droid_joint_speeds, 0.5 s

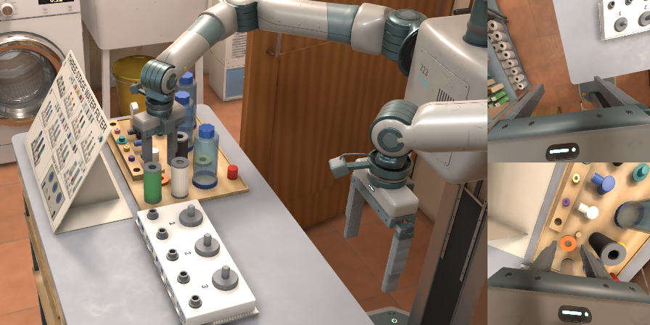R joints 87 47 -100 86 -91 78 -72, 662 -348 55, 0 0 -100, -93 -36 0, 60. L joints -24 130 28 122 -59 70 -136, 468 352 307, 0 0 -100, 0 -100 0, 128. Torso joints 757. Base. Camera 1021 1113 1110, -31 -76 -57, -94 34 6

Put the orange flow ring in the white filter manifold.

[0.00, -0.01, -0.03, -0.01, 0.01, -0.02, 0.00, 0.53, -0.01, 0.00, 0.00, 0.00, -0.01, -0.01, 0.00, 0.00, 0.004, 0.000, 0.000, 0.000]
